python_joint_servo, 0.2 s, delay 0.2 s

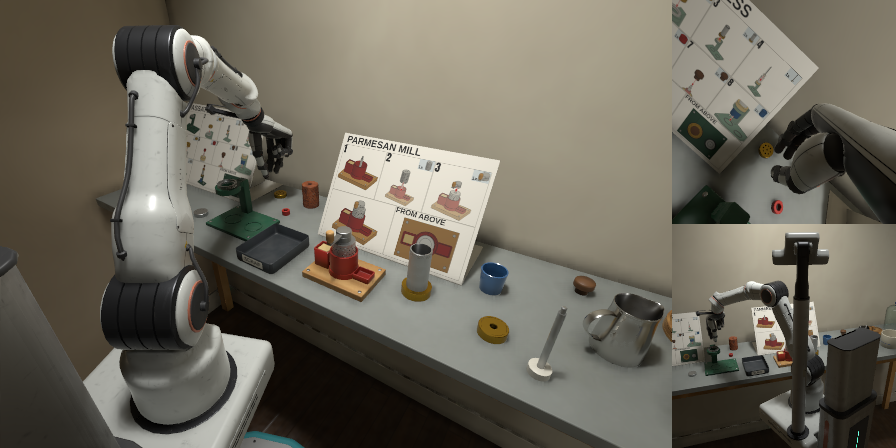R joints -12 26 86 -34 44 26, 761 116 946, -3 0 -100, 98 -20 -3, 21, tips 21 45 177, 34 88 178, 9 88 178, -14 57 93, -30 55 84. Torso joints 434. Base. Camera -266 -343 1388, 84 20 -51, 22 -98 -1
arm.servo_j([-0.209, 0.449, 1.496, -0.596, 0.766, 0.455])
arm.gripper.move(0.021)
arm.move_thumb(0.021, 0.045, 0.177)
arm.move_index(0.034, 0.088, 0.178)
arm.move_middle(0.009, 0.088, 0.178)
arm.move_ring(-0.014, 0.057, 0.093)
arm.move_little(-0.030, 0.055, 0.084)
torso.move(0.434)
base.move(0.000, 0.000, 0.000)

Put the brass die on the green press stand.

arm.servo_j([-0.186, 0.602, 1.395, -0.577, 0.686, 0.468])
arm.gripper.move(0.050)
arm.move_thumb(0.021, 0.031, 0.177)
arm.move_index(0.034, 0.102, 0.178)
arm.move_middle(0.009, 0.101, 0.178)
arm.move_ring(-0.014, 0.057, 0.094)
arm.move_little(-0.030, 0.055, 0.085)
